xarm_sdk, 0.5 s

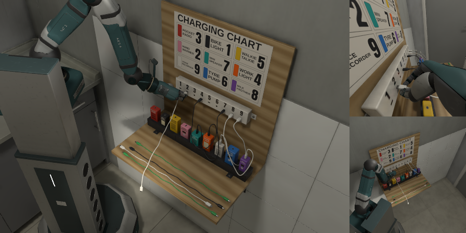R 158 -523 1062, 62 -50 -61, -66 -75 -5, 1, tips 15 35 124, 17 56 125, 7 45 63. Base. Camera -992 -670 1989, 73 12 -67, 16 -99 0
arm.set_servo_cartesian([158.0, -523.5, 1062.0, -175.2, -52.2, -44.8])
arm.set_gripper_position(9)
arm.move_thumb(15.3, 34.6, 123.9)
arm.move_index(17.3, 56.5, 125.0)
arm.move_middle(6.5, 44.8, 62.8)
base.move(0.0, 0.0, 0.0)

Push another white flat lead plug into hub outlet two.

arm.set_servo_cartesian([159.7, -524.8, 1061.9, -175.3, -52.2, -44.7])
arm.set_gripper_position(0)
arm.move_thumb(18.4, 51.2, 118.4)
arm.move_index(19.1, 40.3, 118.3)
arm.move_middle(6.5, 44.9, 62.8)
base.move(0.1, 0.0, 0.0)
